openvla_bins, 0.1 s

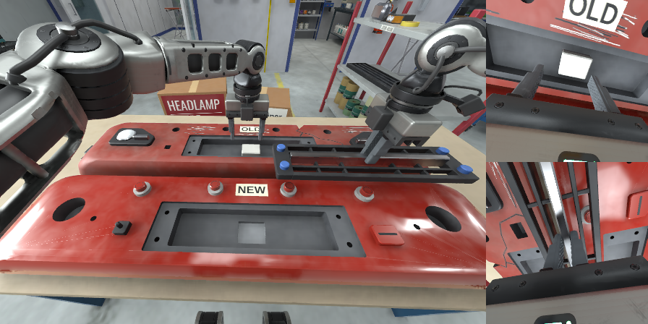R 290 -15 384, 0 70 71, -3 71 -70, 13. L 11 -82 517, 0 71 70, 100 2 -2, 74. Base. Head 0 45. Camera 349, 0 -71 -71

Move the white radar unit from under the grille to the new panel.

143 134 122 128 128 128 0 131 136 137 128 128 128 172 128 128 128 128 128
